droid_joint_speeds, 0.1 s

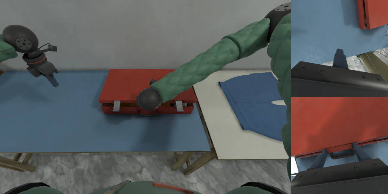R joints 97 25 -121 136 -139 82 122, 556 -12 138, 57 0 -82, 0 -100 0, 80. L joints 80 80 -79 129 -91 92 18, 562 424 271, 0 0 -100, -50 -86 0, 0. Torso joints 712. Base. Head 0 50. Camera 138 4 687, 64 0 -77, 0 -100 0

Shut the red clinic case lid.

[-0.04, -0.01, -0.02, -0.01, -0.05, 0.01, 0.01, 0.35, 0.00, 0.00, 0.00, 0.00, 0.00, 0.00, 0.00, 1.00, 0.000, 0.000, 0.000, 0.00, 0.00, 0.00]
